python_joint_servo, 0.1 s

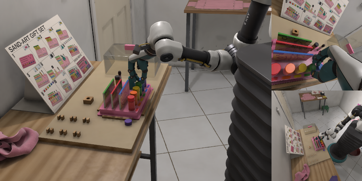R joints -1 15 115 -18 -95 58, 382 -378 952, 0 0 -100, 50 -87 0, 17, tips 15 30 124, 24 62 126, 7 63 125, -10 40 66, -21 39 60. Torso joints 452. Base. Camera 664 750 1541, -20 -85 -48, -97 26 -5
arm.servo_j([-0.016, 0.254, 2.006, -0.313, -1.664, 1.010])
arm.gripper.move(0.017)
arm.move_thumb(0.015, 0.030, 0.124)
arm.move_index(0.024, 0.062, 0.126)
arm.move_middle(0.007, 0.063, 0.125)
arm.move_ring(-0.010, 0.040, 0.066)
arm.move_little(-0.021, 0.039, 0.060)
torso.move(0.452)
base.move(0.000, 0.000, 0.000)

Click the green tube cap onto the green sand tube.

arm.servo_j([-0.017, 0.254, 2.002, -0.312, -1.660, 1.011])
arm.gripper.move(0.008)
arm.move_thumb(0.015, 0.034, 0.124)
arm.move_index(0.024, 0.056, 0.126)
arm.move_middle(0.007, 0.058, 0.125)
